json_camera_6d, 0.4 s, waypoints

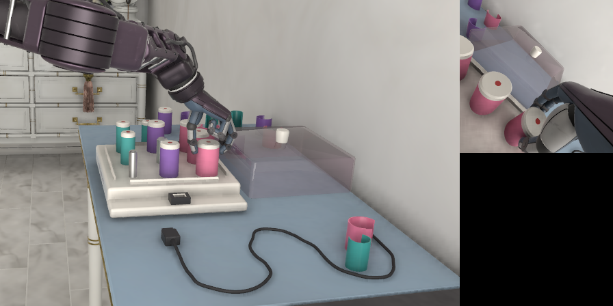R -39 -10 1115, -8 95 31, 93 -4 35, 37, tips 12 13 104, 20 63 105, 6 62 105, -8 36 47, -18 35 42. Base. Camera 418, 7 -95 -30
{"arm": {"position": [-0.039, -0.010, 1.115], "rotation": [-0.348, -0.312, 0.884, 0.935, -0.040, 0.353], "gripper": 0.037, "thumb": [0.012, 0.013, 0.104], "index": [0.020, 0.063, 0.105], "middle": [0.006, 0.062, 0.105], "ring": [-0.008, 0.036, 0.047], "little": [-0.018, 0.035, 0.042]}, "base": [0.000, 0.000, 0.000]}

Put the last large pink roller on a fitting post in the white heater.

{"arm": {"position": [-0.039, -0.016, 1.113], "rotation": [-0.348, -0.312, 0.884, 0.934, -0.038, 0.355], "gripper": 0.052, "thumb": [0.012, 0.006, 0.104], "index": [0.020, 0.071, 0.105], "middle": [0.006, 0.071, 0.105], "ring": [-0.008, 0.035, 0.051], "little": [-0.018, 0.034, 0.044]}, "base": [0.000, 0.000, 0.000]}
